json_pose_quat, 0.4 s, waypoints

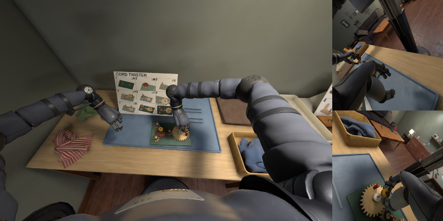R 432 -141 114, 0 0 -100, -94 -34 0, 20, tips 15 28 124, 25 63 126, 6 63 125, -10 42 56, -22 42 51. L 460 240 145, 0 0 -100, 64 77 0, 38, tips 15 -21 124, 24 -73 126, 6 -74 125, -10 -41 66, -21 -39 60. Camera 124 -9 691, 60 -7 -79, -12 -99 0
{"right": {"position": [0.432, -0.141, 0.114], "rotation": [0.001, 0.819, -0.574, 0.000], "gripper": 0.020, "thumb": [0.015, 0.028, 0.124], "index": [0.025, 0.063, 0.126], "middle": [0.006, 0.063, 0.125], "ring": [-0.010, 0.042, 0.056], "little": [-0.022, 0.042, 0.051]}, "left": {"position": [0.460, 0.240, 0.145], "rotation": [0.003, -0.341, -0.940, 0.000], "gripper": 0.038, "thumb": [0.015, -0.021, 0.124], "index": [0.024, -0.073, 0.126], "middle": [0.006, -0.074, 0.125], "ring": [-0.010, -0.041, 0.066], "little": [-0.021, -0.039, 0.060]}}

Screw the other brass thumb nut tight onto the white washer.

{"right": {"position": [0.434, -0.139, 0.088], "gripper": 0.006, "thumb": [0.017, 0.046, 0.119], "index": [0.023, 0.053, 0.123], "middle": [0.006, 0.056, 0.122], "ring": [-0.011, 0.042, 0.057], "little": [-0.021, 0.042, 0.051]}, "left": {"rotation": [0.004, -0.344, -0.939, 0.000], "index": [0.023, -0.073, 0.125], "ring": [-0.010, -0.041, 0.065], "little": [-0.022, -0.039, 0.059]}}
